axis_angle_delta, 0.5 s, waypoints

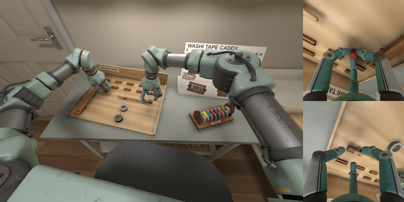R 525 117 66, 0 7 -100, 3 100 7, 48, tips 0 -32 146, 28 16 147, -28 16 147. L 567 416 28, 16 -9 -98, -85 48 -19, 16, tips 0 16 146, 15 -8 146, -14 -8 146. Base. Head 12 50. Camera 102 19 547, 63 13 -76, 20 -98 0

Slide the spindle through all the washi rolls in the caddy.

right position: 0.2 0.3 -0.4; rotation: 0.42 -0.88 -0.21 0.2; gripper: 4.8; thumb: 0.0 -0.1 0.0; index: 0.0 0.0 0.0; middle: 0.0 0.0 0.0
left position: 0.0 0.0 0.0; gripper: 0.1; thumb: 0.0 -1.3 -0.7; index: -1.8 1.0 -1.0; middle: 1.7 1.0 -1.0
base: 0.0 0.0 0.0
